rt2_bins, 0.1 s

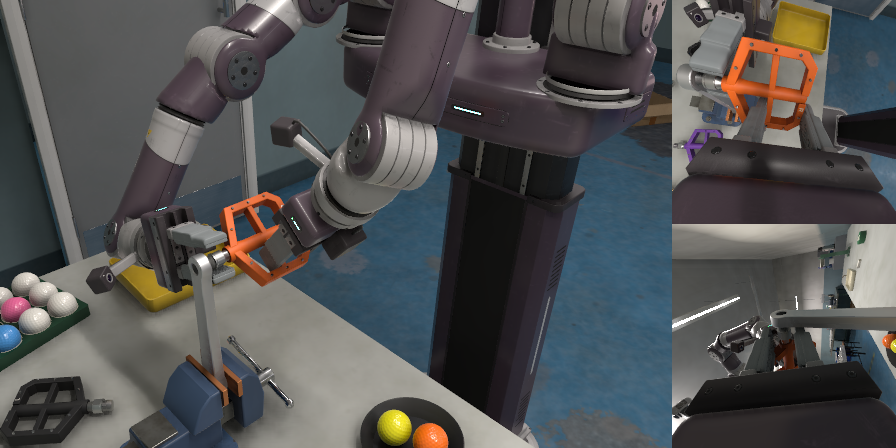R 533 15 251, 0 95 32, 5 32 -95, 30. L 449 44 241, 0 -65 -76, -100 0 0, 45. Base. Camera 816 496 614, -60 -62 -51, -72 69 1

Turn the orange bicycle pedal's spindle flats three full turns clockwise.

0 129 129 128 103 128 128 173 128 128 128 128 128 128 159 128 128 128
